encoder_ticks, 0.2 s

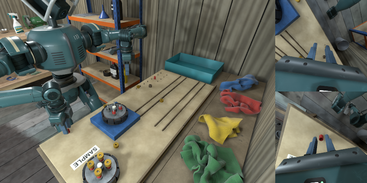R joints 82 58 -95 126 -100 83 24, 353 -211 39, 0 0 -100, -71 71 0, 27. L joints 94 60 -82 129 99 -97 115, 343 214 165, 0 -1 -100, -71 71 -1, 28. Torso joints 359. Base. Camera 917 -359 567, -54 63 -56, 76 65 -1
2980,2707,969,3485,908,2996,2322,27,3123,2732,1112,3515,3179,944,3352,28,359,0,0,2048

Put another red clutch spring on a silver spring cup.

2977,2705,967,3484,902,2992,2323,27,3123,2732,1112,3515,3178,944,3352,28,359,0,0,2048
